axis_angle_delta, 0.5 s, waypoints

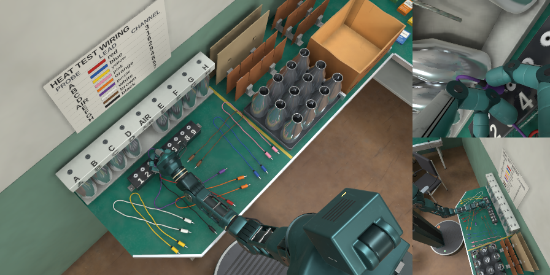R 685 -38 88, 88 -10 -46, -45 10 -89, 22, tips 0 29 107, 13 8 135, -11 6 136. Base. Camera 190 252 1505, 24 -30 -92, -77 -64 1

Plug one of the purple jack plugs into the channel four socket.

position: 0.2 -0.3 -0.4; rotation: -0.53 0.73 -0.43 0.1; gripper: 0.7; thumb: 0.0 0.0 0.0; index: -0.9 -0.5 -0.7; middle: 1.0 -0.5 -0.8
base: 0.0 0.0 0.0
